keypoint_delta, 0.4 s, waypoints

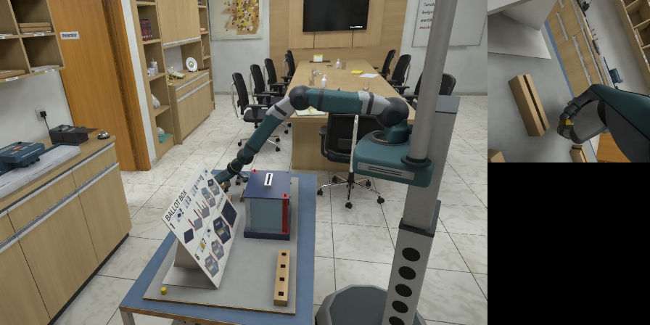R -142 763 1357, -6 94 33, -99 -2 -14, 9, tips 15 32 124, 22 54 125, 4 58 125. Base. Camera 807, -2 41 91, 100 4 0

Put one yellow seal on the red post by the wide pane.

R500417501492499498509500501t501509498i499497499m500496498 B500500500
